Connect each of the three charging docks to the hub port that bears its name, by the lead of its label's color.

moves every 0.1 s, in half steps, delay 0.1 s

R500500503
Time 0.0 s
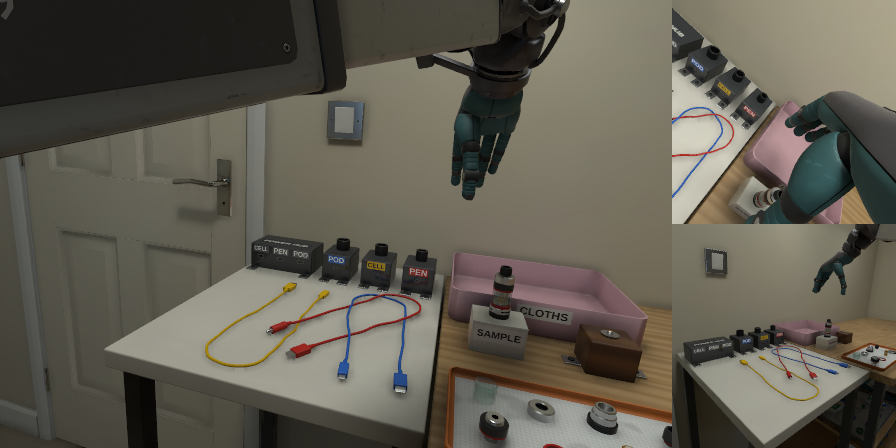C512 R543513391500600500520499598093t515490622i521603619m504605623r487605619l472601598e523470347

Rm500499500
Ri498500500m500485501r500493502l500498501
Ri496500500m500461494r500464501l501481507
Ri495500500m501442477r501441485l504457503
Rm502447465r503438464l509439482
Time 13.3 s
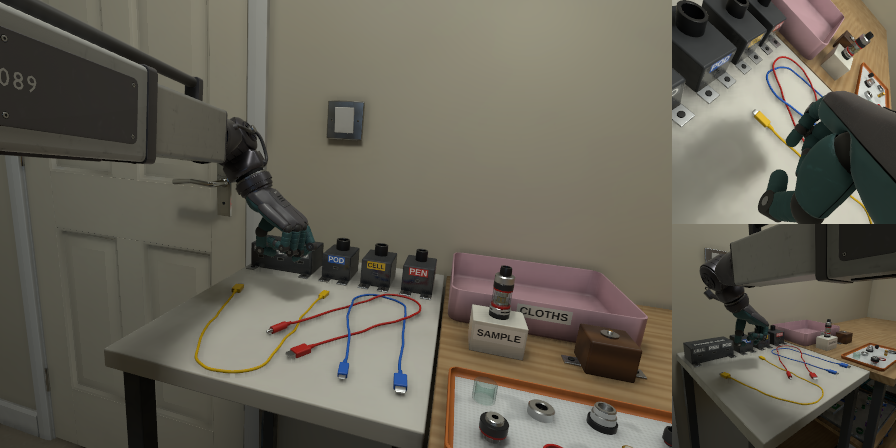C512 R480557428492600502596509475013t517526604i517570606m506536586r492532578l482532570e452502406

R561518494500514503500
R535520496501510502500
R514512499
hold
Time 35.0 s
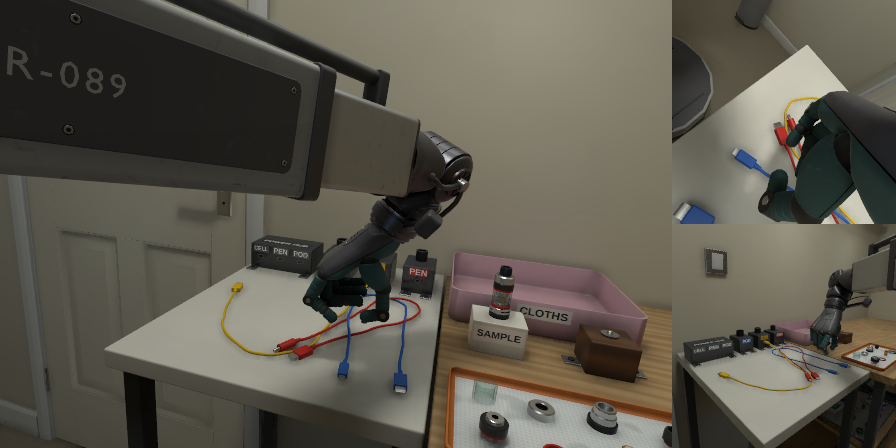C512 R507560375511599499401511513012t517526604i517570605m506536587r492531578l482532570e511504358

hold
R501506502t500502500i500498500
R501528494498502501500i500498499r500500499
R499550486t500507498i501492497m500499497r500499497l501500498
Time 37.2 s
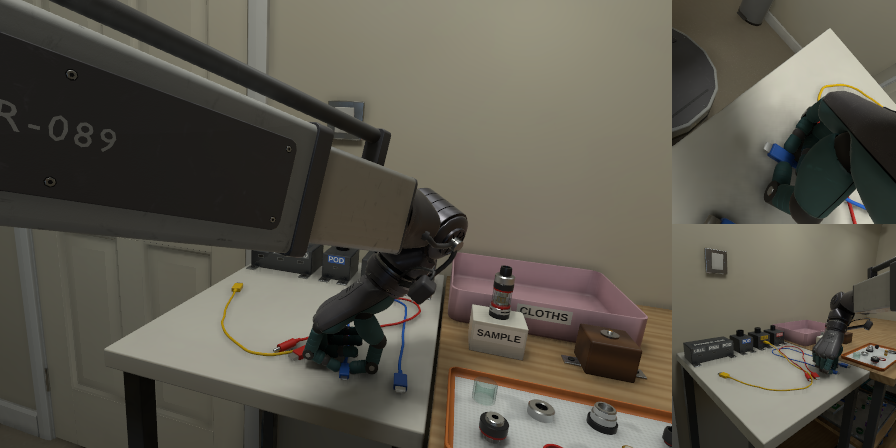C512 R506576372511599498402511514000t517534602i519558600m506536585r492531577l482532569e511518356

R502488503t501504499i500498502m500498496r500499496l502500496
R500478507500506500500i500497500m500498496r500499496l502499496
R497470512500514500500t500504498i501493498m500499496r500499496
R495472519500532500500i501493497m500499496r500499496l501499496
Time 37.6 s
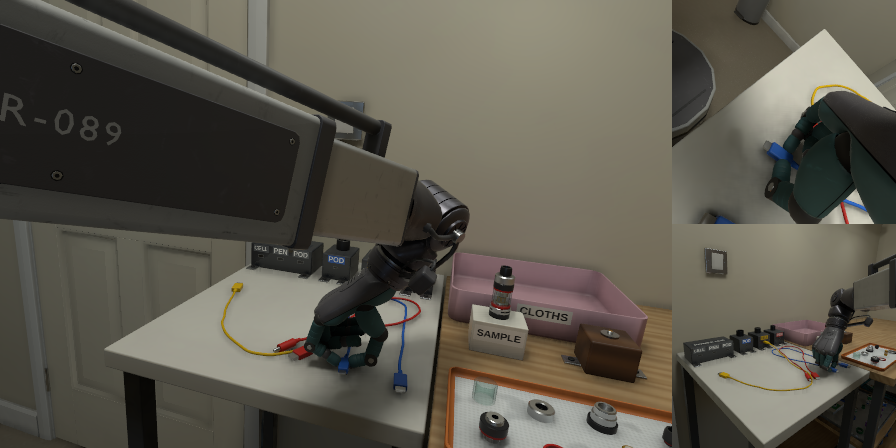C512 R506573372511599498402511517000t518536604i519560603m507534580r492530573l484531564e511516356

R492480526500548500500m500499496r500499496
R492484529500558500500m500499496r500499496l500500497
R490486533501564502500m500499496r500499496
R489488536503568500500m500499496r500499496l500501498
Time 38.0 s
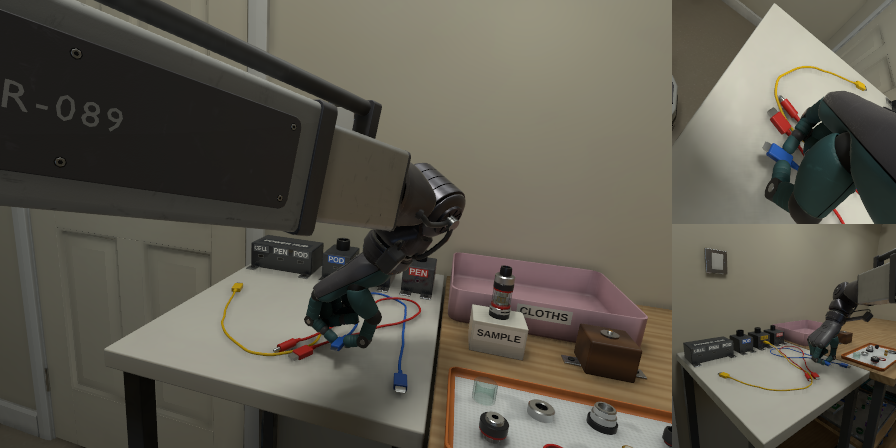C512 R505568377509599494414511550000t518536604i519559603m507533576r492529569l484530560e509511353

R491490537503568500500
R491492537503568500500m500500497r500500497l500501498
R492494536503568500500
R489496536502568499500
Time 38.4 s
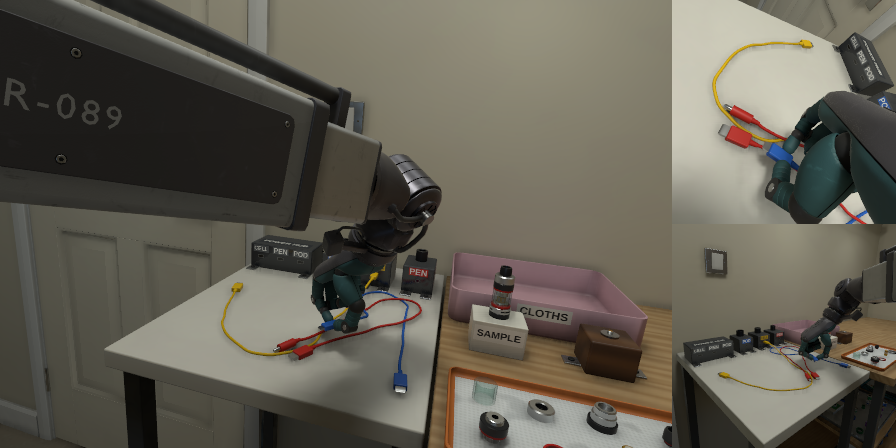C512 R502566385504600491449510586000t518536604i519559603m507532572r492528566l483531557e501509350

R489498536502568499500m500500498r499501498
R491498537502568499500
R492498539503568498500
R492498539503566498500
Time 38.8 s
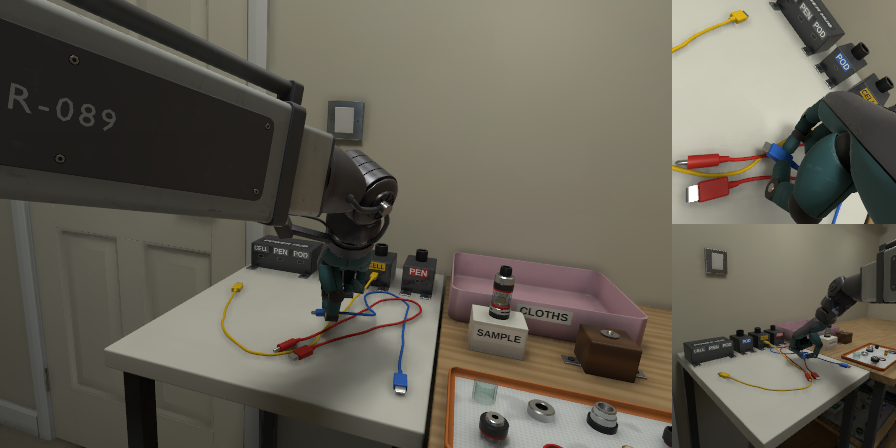C512 R500566393500600491497509600000t518536604i519559603m507532570r492529564l483531556e490509350

R491498537503566498500
R491500537502568499500
R490500540502568499500
R490500540502568496500t499504498i501493496
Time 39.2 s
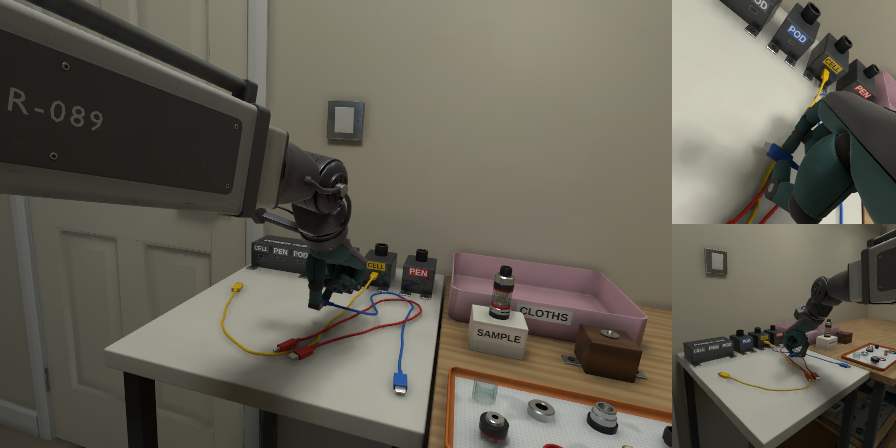C512 R498565400496600493545508589000t518536604i519559603m507532570r492529564l483531556e479508355

R492502539502568496500
R493502540500568497500
R493502540500568497500
R493504540500568497500
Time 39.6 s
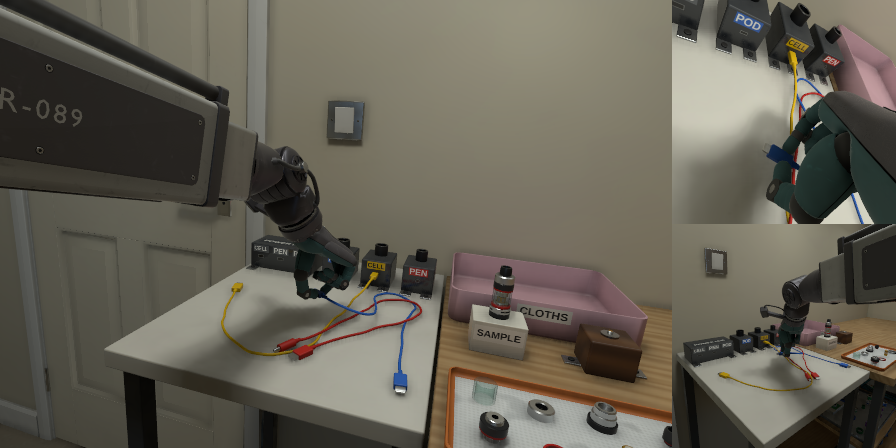C512 R495565409495600497583506556000t516535605i519558603m507532570r492529564l483531556e469509367

R493504540500568497500
R494504542500568497500
R494506542500566497500
R497508540499562498500
